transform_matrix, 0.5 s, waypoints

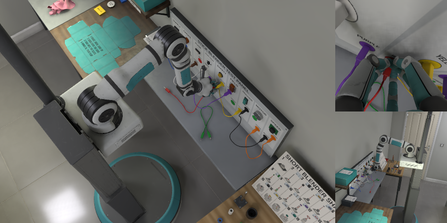R 657 -47 147, 74 -12 -66, -35 -91 -23, 5, tips 0 -8 144, 4 0 142, 6 8 145, -3 13 146, -10 -8 146. Base. Camera -69 -649 1692, 25 38 -89, 75 -66 -7
matrix: 0.573 -0.350 0.741 0.657 -0.404 -0.907 -0.116 -0.047 0.713 -0.233 -0.662 0.147; gripper: 0.005; thumb: 0.000 -0.008 0.144; index: 0.004 0.000 0.142; middle: 0.006 0.008 0.145; ring: -0.003 0.013 0.146; little: -0.010 -0.008 0.146
base: 0.000 0.000 0.000

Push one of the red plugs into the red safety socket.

matrix: 0.582 -0.339 0.739 0.662 -0.396 -0.912 -0.106 -0.047 0.710 -0.231 -0.665 0.146; gripper: 0.046; thumb: 0.000 0.023 0.115; index: -0.032 0.010 0.099; middle: -0.021 -0.029 0.094; ring: 0.020 -0.028 0.095; little: 0.033 0.013 0.094
